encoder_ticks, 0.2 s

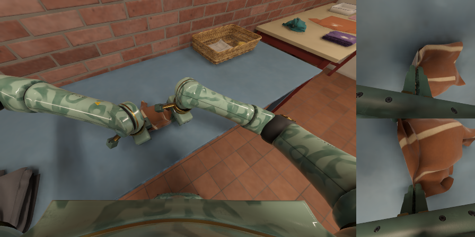R joints 64 16 -68 105 85 -108 -11, 463 22 50, 19 27 -94, 83 48 30, 3. L joints 97 38 -111 134 83 -97 70, 397 142 50, 32 3 -95, 83 47 30, 4. Torso joints 275. Base. Head 0 56. Camera 163 0 498, 56 0 -83, 0 -100 0
2771,2229,1273,3239,3014,821,1926,3,3151,2480,783,3573,2989,943,2850,4,275,0,0,2048,2049,2685

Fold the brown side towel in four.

2781,2230,1250,3219,3092,782,1956,5,3127,2488,790,3560,3001,1015,2802,5,275,0,0,2048,2049,2685
